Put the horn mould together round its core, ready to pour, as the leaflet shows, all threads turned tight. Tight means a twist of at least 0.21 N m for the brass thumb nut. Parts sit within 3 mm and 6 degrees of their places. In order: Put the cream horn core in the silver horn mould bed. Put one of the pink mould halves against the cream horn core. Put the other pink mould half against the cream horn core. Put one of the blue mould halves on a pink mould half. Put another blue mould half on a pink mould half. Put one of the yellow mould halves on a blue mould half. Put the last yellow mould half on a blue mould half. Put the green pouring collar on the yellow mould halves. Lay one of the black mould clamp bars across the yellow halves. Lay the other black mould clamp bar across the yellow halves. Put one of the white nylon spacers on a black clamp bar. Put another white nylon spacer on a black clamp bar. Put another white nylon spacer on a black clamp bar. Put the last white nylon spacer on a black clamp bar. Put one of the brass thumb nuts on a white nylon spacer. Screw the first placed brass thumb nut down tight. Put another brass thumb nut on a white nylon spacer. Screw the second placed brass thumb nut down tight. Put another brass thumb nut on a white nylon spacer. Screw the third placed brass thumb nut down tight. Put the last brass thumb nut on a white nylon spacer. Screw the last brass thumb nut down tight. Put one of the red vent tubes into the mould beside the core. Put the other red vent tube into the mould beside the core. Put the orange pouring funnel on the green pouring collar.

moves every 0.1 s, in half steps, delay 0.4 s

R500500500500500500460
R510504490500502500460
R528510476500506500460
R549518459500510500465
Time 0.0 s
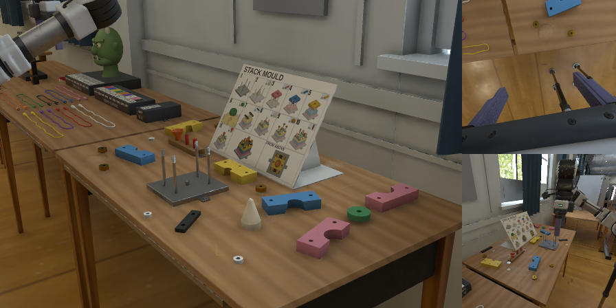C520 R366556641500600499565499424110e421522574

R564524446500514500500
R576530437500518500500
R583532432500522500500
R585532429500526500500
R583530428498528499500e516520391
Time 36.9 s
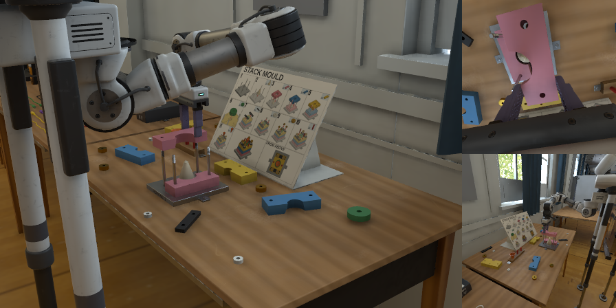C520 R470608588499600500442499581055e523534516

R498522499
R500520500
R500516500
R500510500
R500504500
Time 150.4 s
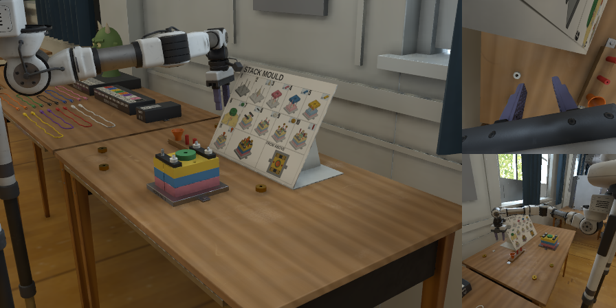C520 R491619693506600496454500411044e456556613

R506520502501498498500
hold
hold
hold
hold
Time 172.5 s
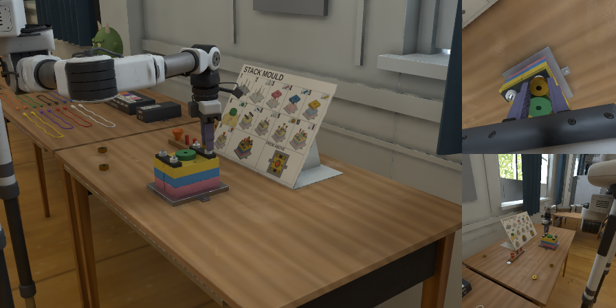C520 R481614580500600501529501404029e431552504

R501502498499616502500
R501502498499616502500
R501502498500616503500
R500502497500616503500
R500502497499618502500
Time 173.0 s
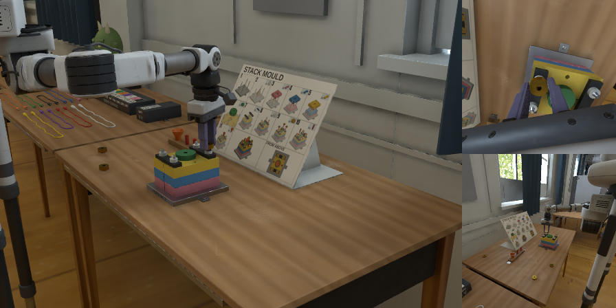C520 R481614580499600502435501424029e432549504

R500500497500618503500
R500500497500616503500
R500500497500616503500e500490503
R498500499500616503500
R498500499502616504500
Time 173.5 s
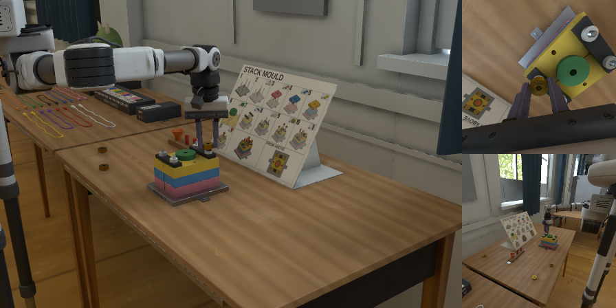C520 R482614580500600502400500508029e431546505

R498500499502616504500
R500500500502616504500
R500500500502616504500
R500500500502616501500
R500500500502616501500
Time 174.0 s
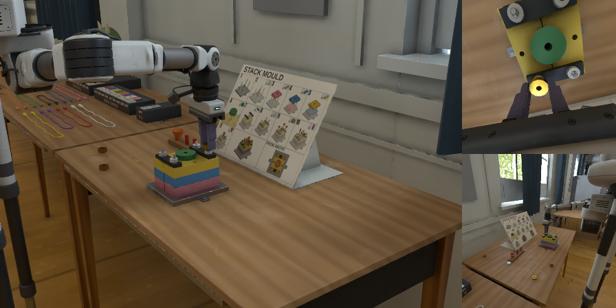C520 R482614580500600502457499590029e431542505

R500500500502614501500
R500500500502614501500
R500500500502614501500
R500500500500612503510e500480507
R500500500500598503508
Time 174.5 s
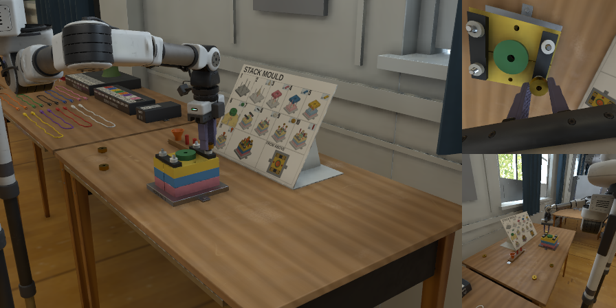C520 R482615580500600502565499576029e431535507

R500500500502576501500
R500500500500544500500
hold
hold
hold
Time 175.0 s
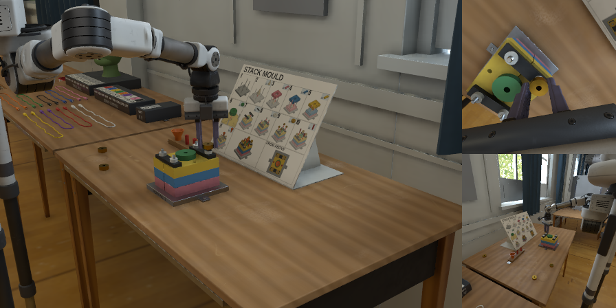C520 R481615580500600501600500490029e430529509

hold
hold
R500500500500454500500
R500500500500408500500
R501500498498388499500
R501500498498386499500
